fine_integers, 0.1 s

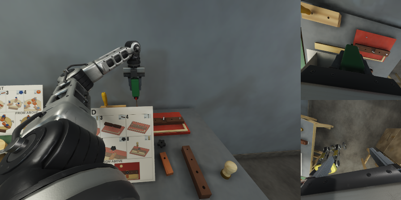R 301 -436 442, 0 0 -100, 0 -100 0, 110. L 369 555 262, 0 0 -100, 83 -56 0, 42. Base. Head 52 29. Camera 97 72 484, 54 69 -48, 78 -62 0
30145,-43598,44223,31409,10,0,11000,36943,55539,26182,-27687,-14766,53,4187,0,0,0,9004,5032

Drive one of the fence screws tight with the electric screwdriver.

30125,-43631,44209,31417,11,8,11000,38954,50500,25299,-27747,-14800,96,3176,0,-3,-2,9002,5032
